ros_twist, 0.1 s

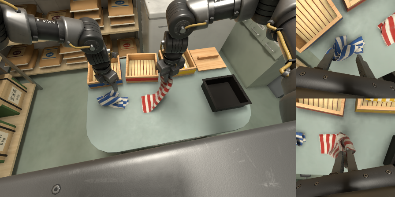R 491 -175 164, 1 0 -100, 26 -97 0, 10. L 531 100 122, 0 0 -100, -77 -64 0, 59. Camera 115 -12 683, 48 -9 -87, -18 -98 0

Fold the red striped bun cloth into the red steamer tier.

right_twist: {linear: {x: 0.027, y: 0.022, z: 0.099}, angular: {x: -0.01, y: -0.05, z: 0.04}}
right_gripper: {position: 0.005}
left_twist: {linear: {x: 0.000, y: 0.000, z: 0.000}, angular: {x: 0.00, y: 0.00, z: 0.00}}
left_gripper: {position: 0.059}
